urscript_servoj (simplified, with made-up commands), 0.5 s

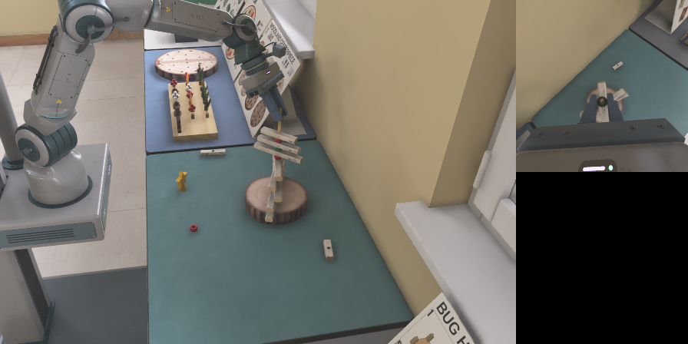R joints 35 25 50 96 -55 57 -104, 641 -63 298, 41 -37 -84, -66 -75 1, 18. Torso joints 410. Camera 384 -1112 910, 15 79 -59, 98 -18 2
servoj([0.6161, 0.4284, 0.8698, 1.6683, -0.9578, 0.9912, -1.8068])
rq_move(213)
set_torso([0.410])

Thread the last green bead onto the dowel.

servoj([0.6071, 0.4675, 0.8572, 1.7278, -1.0363, 0.9437, -1.7179])
rq_move(178)
